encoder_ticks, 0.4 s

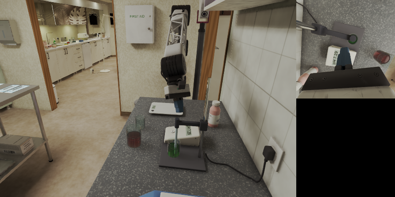R joints 2 10 26 78 16 43 -35, 985 7 212, 40 18 -90, 40 -91 0, 0. Camera 1686 -12 553, -91 -15 -39, -16 99 -1
2068,2166,2348,2933,2232,2538,1648,0

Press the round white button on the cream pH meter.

2078,2115,2384,3023,2144,2434,1866,0
